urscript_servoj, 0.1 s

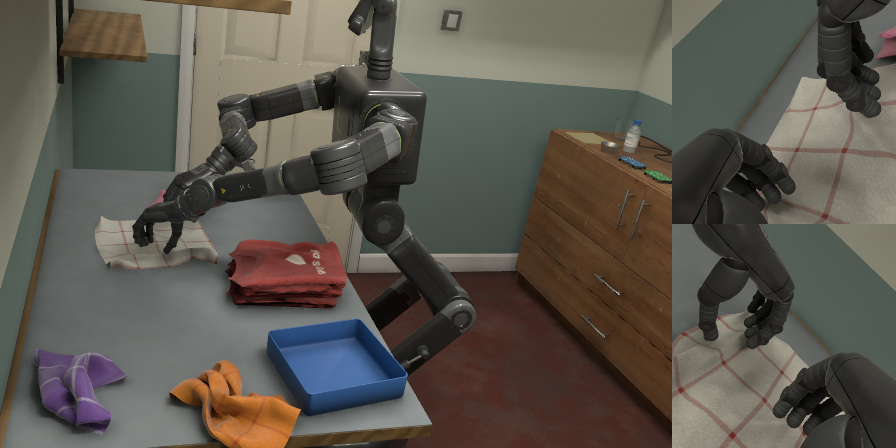R joints 74 7 -87 97 25 -75 73, 489 124 59, 18 8 -98, 91 35 20, 34, tips 15 23 124, 21 72 125, 4 72 125, -12 72 122, -28 73 109. L joints 98 56 -118 96 84 -18 7, 553 236 39, 15 -11 -98, -79 58 -19, 34, tips 15 -22 124, 21 -71 125, 4 -72 125, -12 -72 121, -27 -74 109. Torso joints 274. Base. Camera 586 1742 784, -26 -88 -40, -96 23 13
servoj([1.2871, 0.1289, -1.5225, 1.6886, 0.4406, -1.3024, 1.2740]) # right
rq_move(164) # right
set_thumb([0.015, 0.023, 0.124]) # right
set_index([0.021, 0.072, 0.125]) # right
set_middle([0.004, 0.072, 0.125]) # right
set_ring([-0.012, 0.072, 0.122]) # right
set_little([-0.028, 0.073, 0.109]) # right
servoj([1.7057, 0.9843, -2.0651, 1.6728, 1.4741, -0.3059, 0.1212]) # left
rq_move(165) # left
set_thumb([0.015, -0.022, 0.124]) # left
set_index([0.021, -0.071, 0.125]) # left
set_middle([0.004, -0.072, 0.125]) # left
set_ring([-0.012, -0.072, 0.121]) # left
set_little([-0.027, -0.074, 0.109]) # left
set_torso([0.274])
set_base([0.000, 0.000, 0.0000])

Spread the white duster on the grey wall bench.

servoj([1.2905, 0.1658, -1.5126, 1.6827, 0.4650, -1.2706, 1.2425]) # right
set_thumb([0.015, 0.022, 0.124]) # right
set_middle([0.004, 0.071, 0.126]) # right
set_ring([-0.012, 0.072, 0.121]) # right
servoj([1.6806, 0.9998, -2.0268, 1.7262, 1.1379, -0.3624, 0.4997]) # left
set_thumb([0.015, -0.023, 0.124]) # left
set_little([-0.027, -0.075, 0.109]) # left
set_base([0.000, 0.000, -0.0001])
